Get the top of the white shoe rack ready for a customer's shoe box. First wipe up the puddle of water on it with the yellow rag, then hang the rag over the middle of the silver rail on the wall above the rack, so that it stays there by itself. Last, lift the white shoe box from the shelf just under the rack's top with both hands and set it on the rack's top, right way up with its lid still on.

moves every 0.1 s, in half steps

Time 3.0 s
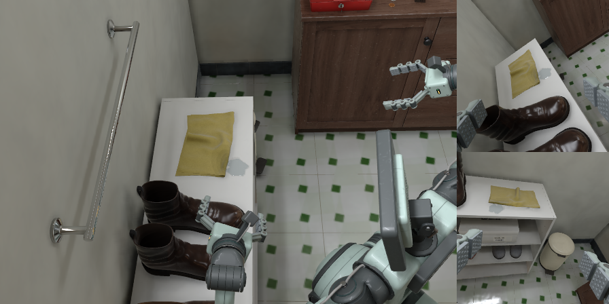C554 R594750478418548529532497595116e691788482 L487745386504548587592532478116e479793298

L500500500500500500490
L491490495501502496500
L478476489505508491500
L465460480508512484500
L452446474509516478500
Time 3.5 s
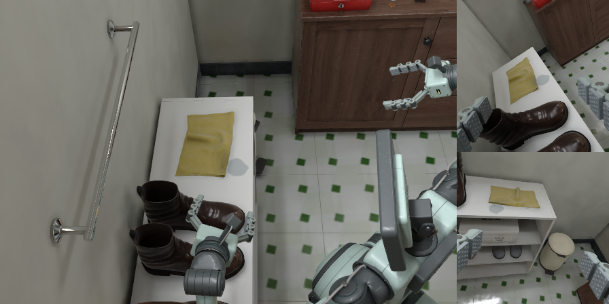C554 R594750478418548529532497595116e691788482 L481739383515544589593524473106e480791297

L449438475511516474500e485474520
L453438482509514472500e463482560
Re504498499 L459440497504512470500e460476575
L472444510499508470500e466466577
Re505496497 L483448526494502468500
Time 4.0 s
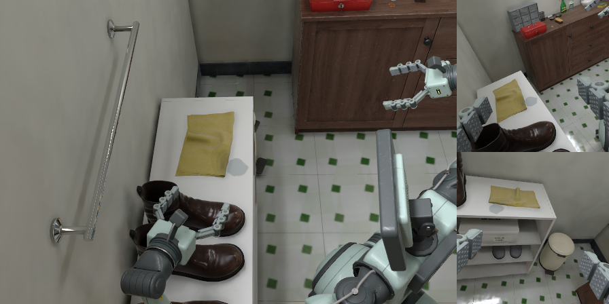C554 R594750478418548529532497595116e690788482 L470722381536533587593499462106e472783312

L496462545487496468500
L510476560482490473500
L520490572480484477500
L527504578479478480500
L528516581475476485500
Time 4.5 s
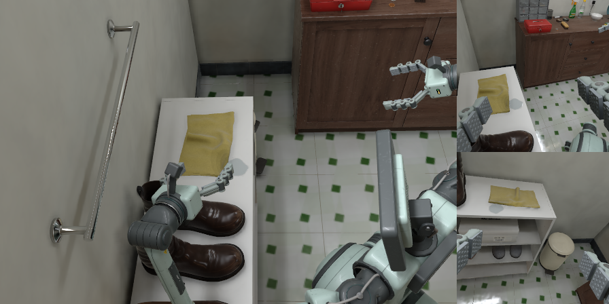C554 R594750478418549529532497595116e691788482 L474719399533542585593471478106e469775325

L530522582477476488500
L531530584478474491500
L529536583477474492500
L527538583477474492500
L525542582478472495500
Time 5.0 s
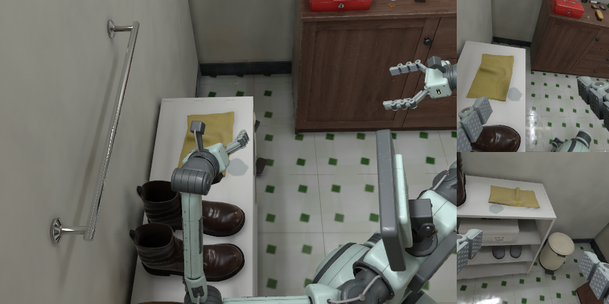C554 R594750478418549529532497595116e691788482 L482728422517559579592462509106e468769336

L524546582480470498500
L522550581480470498500
L518552580480470498500
L514556578482470498500
L512558578483470501500
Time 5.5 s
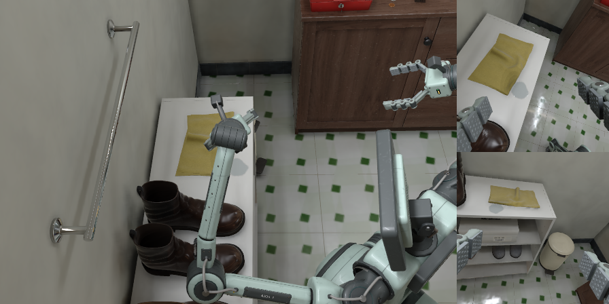C554 R594750478418549530532497595116e691788482 L487743445496574568583465543106e470764351

L508562578482468503500
L503564579482468503500
L501566578484468503500
L498568577486468504500
L492572575488468504500
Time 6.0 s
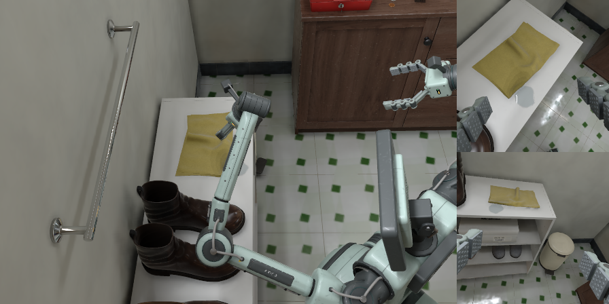C554 R594750478418549530532497595116e691788482 L487761466476583550566476571106e475760370

L488574574489468507500
L486576573491468510500
L482578572492470512500
L479578571494470513500
L477578570495472515500
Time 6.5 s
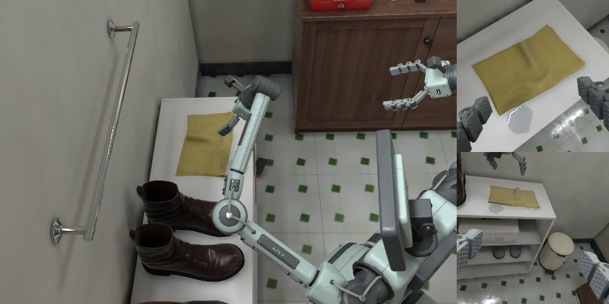C554 R594750478418549530532497595116e691788482 L483782486455583532543489589106e484762390

L477578568496476518500
L477580568497478522500
L481574565496482524500
L487558553498488520500
L492538535499494516500
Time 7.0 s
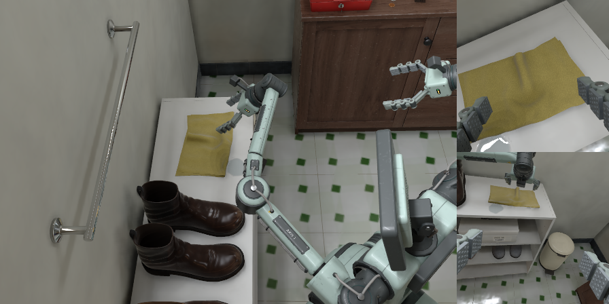C554 R594750478418549530532497595116e691788482 L478800503435574519528500596106e498768408

L497520516501498509500
hold
L498500499
hold
L497504501
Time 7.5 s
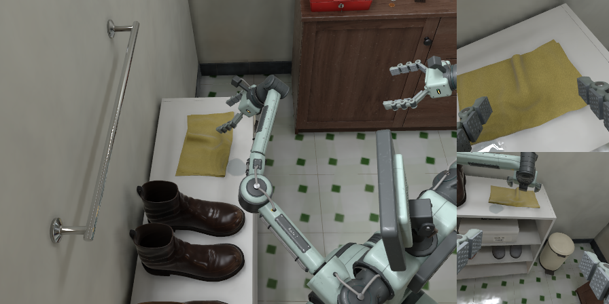C554 R594750478418548529532497595116e691788482 L478802504433572519528500596106e500770410

L486516504
L475532506500498500500
L463548511500496500500
L456558513
L454560512500498500500
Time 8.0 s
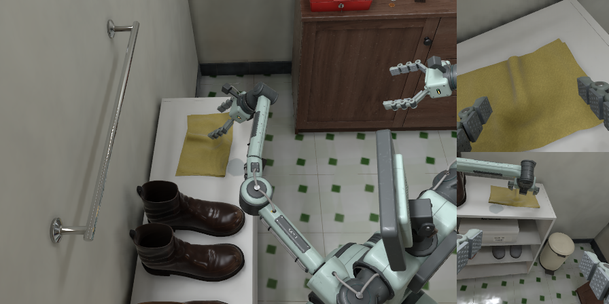C554 R594750478418548529532497595116e691788482 L468814507433572518525500597106e500775411

L458556511500498500500
L472548510
L481538506
L489528503
L493518502
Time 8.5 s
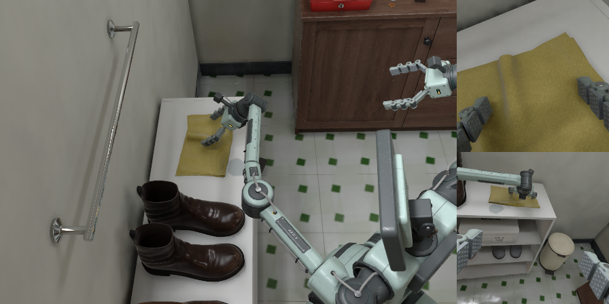C554 R594750478418548529532497595116e691788482 L462825508433572517525500597106e501782413

hold
hold
L500500500500498500460
L500500500500498500460
L500500500500500500460
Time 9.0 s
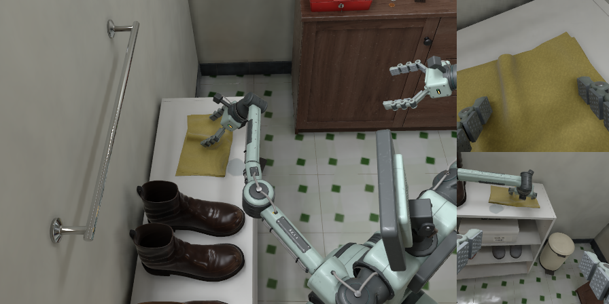C554 R594750478418548529532497595116e691788482 L462825509433572517524500597106e502782413

hold
hold
L500500500500500500460
L500500500500500500460
L500500500500500500490
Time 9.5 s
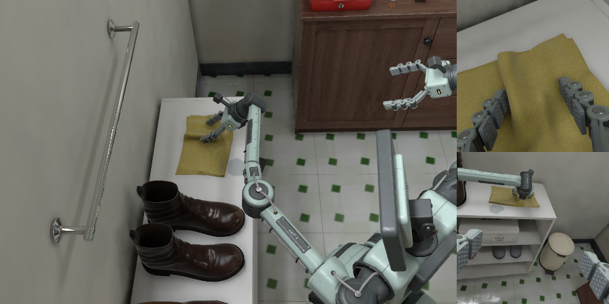C554 R594750478418548529532497595116e691788482 L462824508432572517524500597061e502782413

L500504500500500500490
L499506502500500500490
L500506500501500498490
L500506500501500498490
L500506500501500498490
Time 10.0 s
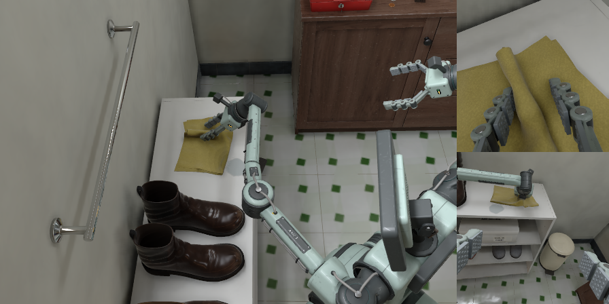C554 R594750478418548529532497595116e691788482 L462824508432572517524500597043e501782413

L501508503500500500490
L501508503500500500490
L500508500501500498490
L500508500499500497490
L499508502499500497490
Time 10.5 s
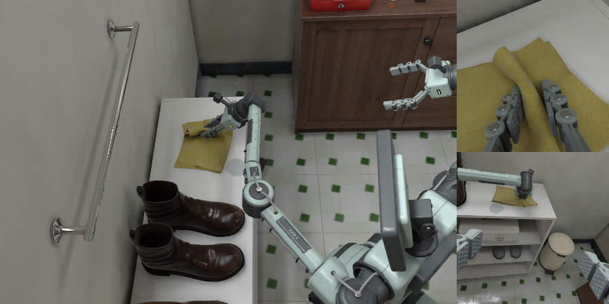C554 R594750478418548529532497595116e691788482 L462824508432572516524500597022e502782413

L501508503501500498490
L502508501501502498490
L500508500500502500493
L500506500500500500495
hold
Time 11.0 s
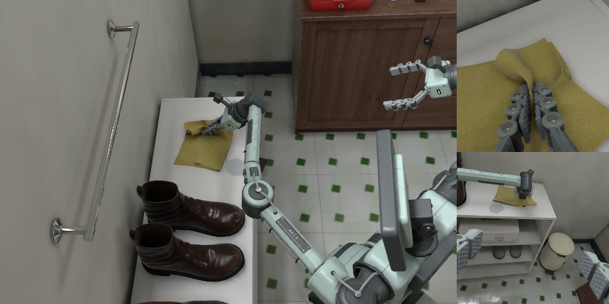C554 R594750478418548529532497595116e691788482 L462824508432571517524500597003e501782413

hold
hold
hold
hold
hold
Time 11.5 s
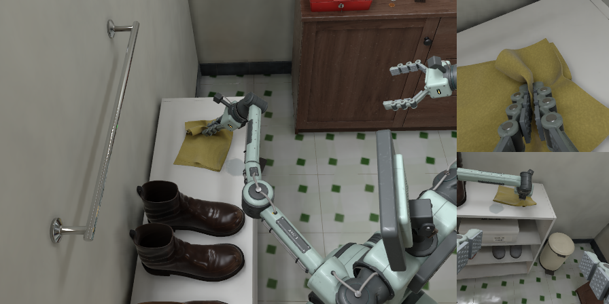C554 R594750478418548529532497595116e691788482 L462824508432571517524500597003e501782413

hold
hold
hold
hold
hold
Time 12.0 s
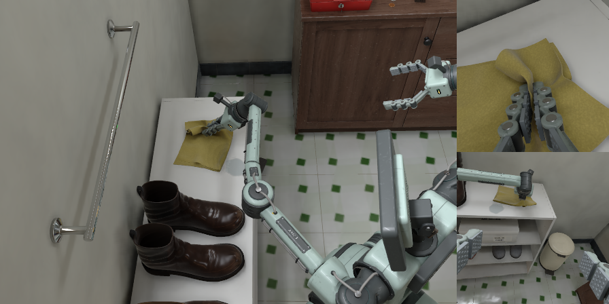C554 R594750478418548529532497595116e691788482 L462824508432571517524500597003e501782413

hold
hold
hold
hold
hold
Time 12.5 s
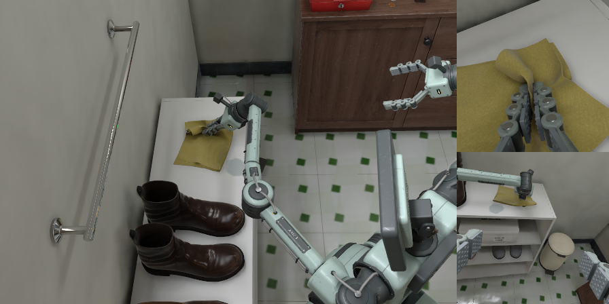C554 R594750478418548529532497595116e691788482 L462824508432571517524500597003e501782413

hold
hold
hold
hold
hold
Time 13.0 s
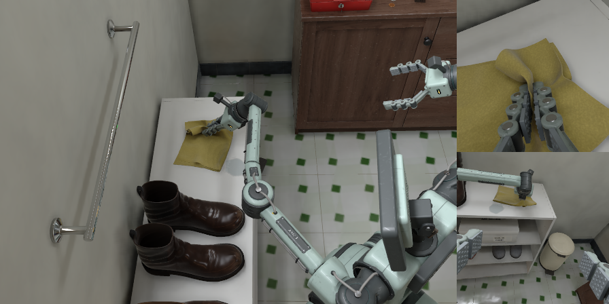C554 R594750478418548529532497595116e691788482 L462824508432571517524500597003e501782413

hold
hold
hold
hold
hold
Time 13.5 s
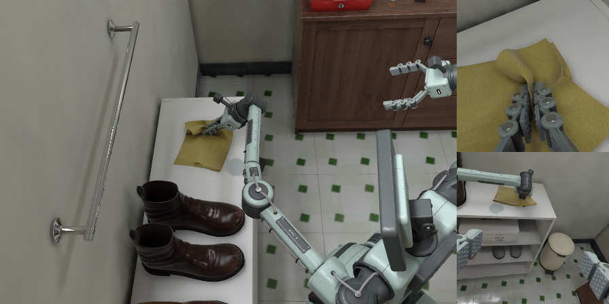C554 R594750478418548529532497595116e691788482 L462824508432571517524500597003e501782413

hold
hold
hold
L500494500
L503478499
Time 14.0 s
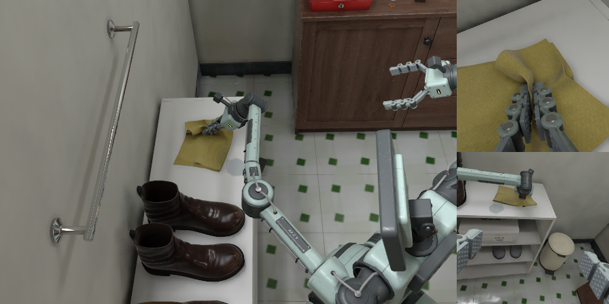C554 R594750478418548529532497595116e691788482 L462823508432572517524500597003e501782413

L508456490
L514440477
L523442463
L528452453
L528462454
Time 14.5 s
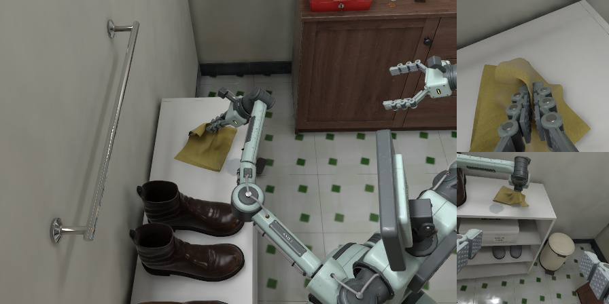C554 R594750478418548529532497595116e691788482 L467809499432571518525500597003e495774406

L522472465
L513486481
L504496493
hold
hold
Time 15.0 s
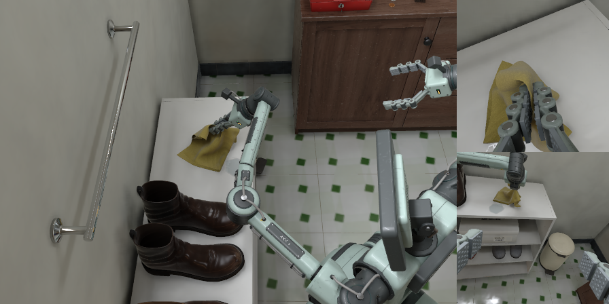C554 R594750478418548529532497595116e691788482 L470806496432572517524500597003e492772403

hold
hold
hold
hold
hold
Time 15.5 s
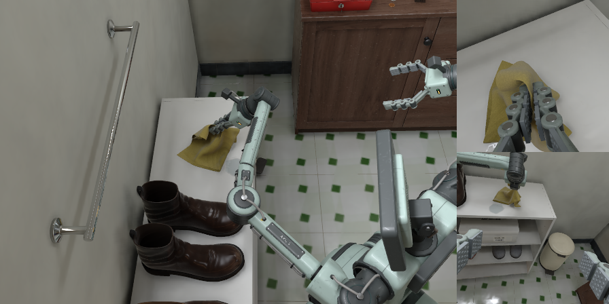C554 R594750478418548529532497595116e691788482 L470806496432572517524500597003e492772403

L514510490499508497500
L532522481499516496500
L548536470497526495500
L559544461497532495500
L563548456496534492500
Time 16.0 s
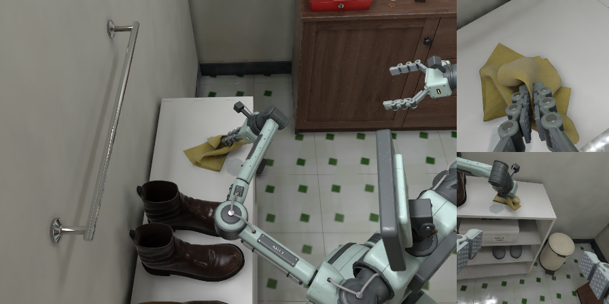C554 R594750478418548529532497595116e691788482 L481815488440574530545500589003e484776394

L563548458496534492500
L552542456497524495500
L539534454497514497500
L522524446
L510518438
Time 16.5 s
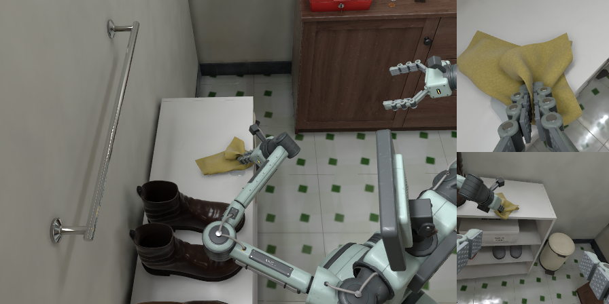C554 R594750478418548529532497595116e691788482 L492824475448576538559500581003e476781383

L500510430499500497500
L490508427e477498442
Re500500500 L470508437e478496438
L449508456
L435508487
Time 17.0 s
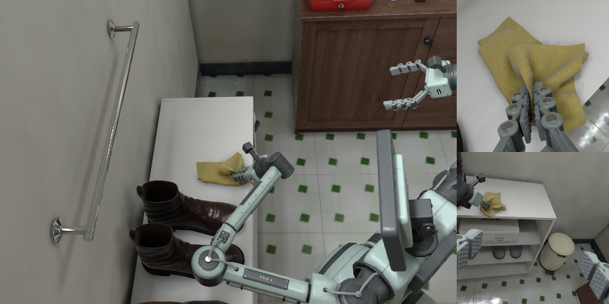C554 R594750478418548529532497595116e691788482 L485824460448576539559499581003e470781366

L432508515
L439508543
L456506561
L483508570
L508508572
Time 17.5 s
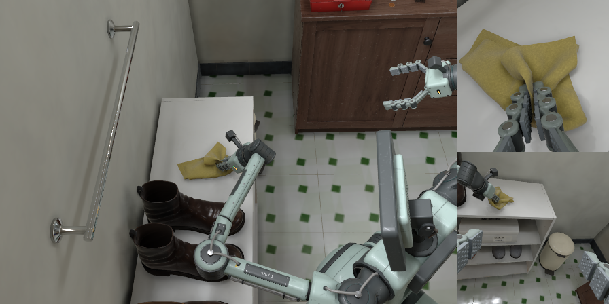C554 R594750478418548530532497595116e691788482 L475824473448577537558500581003e471782371

L536508564
L554508552e527492559
L568508525e523492545
Re500500500 L568508497e513500525
L551508466
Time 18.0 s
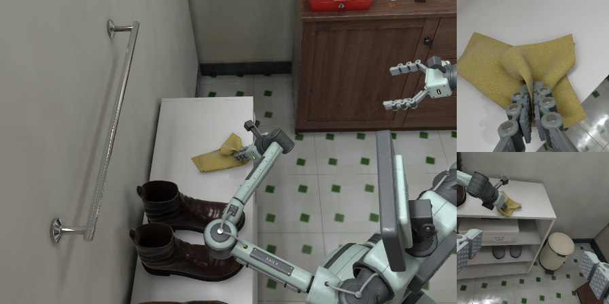C554 R594750478418548529532497595116e691788482 L490824480448576538559500581003e477781384

L530508442
L511508428
L498508423
L476508431
L456508448
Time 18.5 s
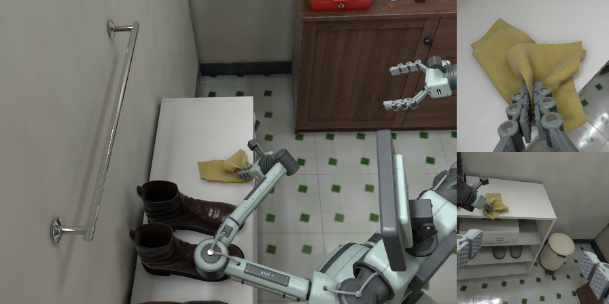C554 R594750478417548529532497595116e691788482 L489824462448576539559499581003e471781371

L440508478
L430506506
L437506536
L455508559e511496537
L486506569
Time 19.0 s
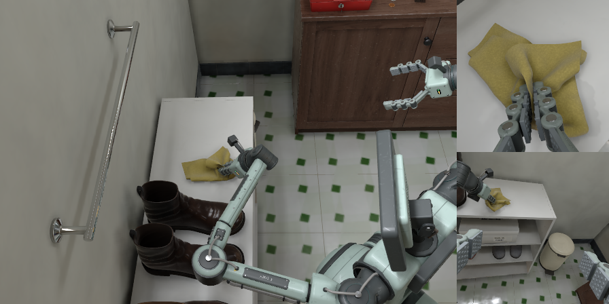C554 R594750478418548529532497595116e691788482 L476824469449577537559500581003e470782367

L511506569
L538506557
L559506538
L566506505
L556506477
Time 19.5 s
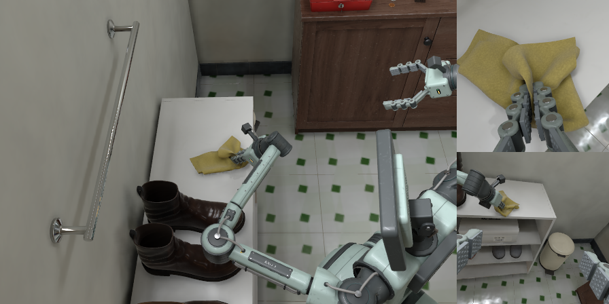C554 R594750478418548529532497595116e691788482 L488824477448577538559500581003e475781381

L525506458
L488506454
L454506474498500499500
L434506497
L437506506
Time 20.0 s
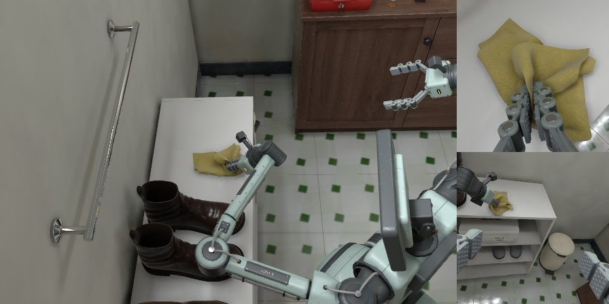C554 R594750478418548529532497595116e691788482 L480824470448577538559500581003e472782373

L452506505e495494484
L472506503e497496491
hold
hold
hold
